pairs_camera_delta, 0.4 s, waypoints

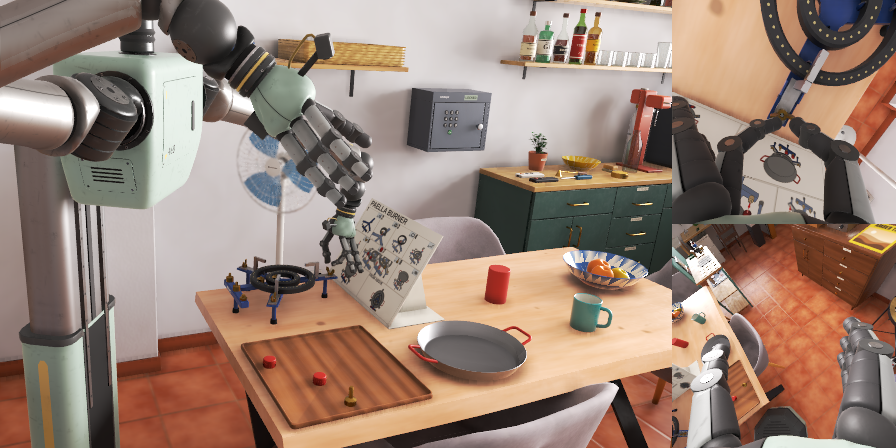R 23 -81 771, 76 62 20, -14 46 -87, 126, tips 0 -75 145, 23 74 147, 0 74 147, -23 74 147. L -13 113 1913, -27 95 18, -74 -32 59, 7, tips 0 15 144, 23 -101 131, 0 -10 144, -23 -97 134. Base. Camera 789, 6 -95 -29

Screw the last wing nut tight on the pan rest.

R: position x=+0 y=+0 z=+0 rotation rx=+0.0 ry=+0.0 rz=-0.1 | L: position x=+0 y=+6 z=+1 rotation rx=+11.3 ry=-40.1 rz=-7.6 grip=+9 thumb thumb_x=+0 thumb_y=+3 thumb_z=+2 index index_x=+0 index_y=-1 index_z=-2 middle middle_x=+0 middle_y=-6 middle_z=+3 ring ring_x=+0 ring_y=-5 ring_z=-5 | base forward=+0 left=+0 turn_left=+0.0
